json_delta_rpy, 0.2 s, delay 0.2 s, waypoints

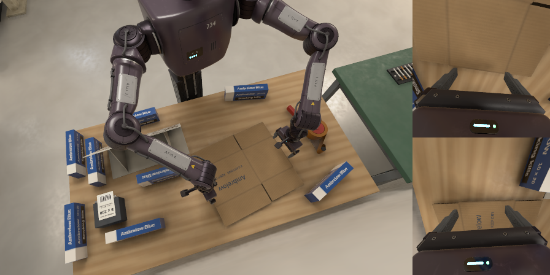R 539 -216 113, 0 0 -100, -100 0 0, 110. L 534 222 91, 0 0 -100, -100 -2 0, 110. Base. Camera 674 -261 1069, -35 16 -92, 48 88 -3

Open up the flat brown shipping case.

{"right": {"position": {"x": -0.2, "y": -0.2, "z": -0.1}, "rotation": {"roll": -0.1, "pitch": 0.0, "yaw": 0.6}}, "left": {"position": {"x": 4.6, "y": 51.0, "z": 18.4}, "rotation": {"roll": 0.0, "pitch": 0.0, "yaw": -1.0}}, "base": {"forward": -0.1, "left": 0.2, "turn_left": 0.0}}
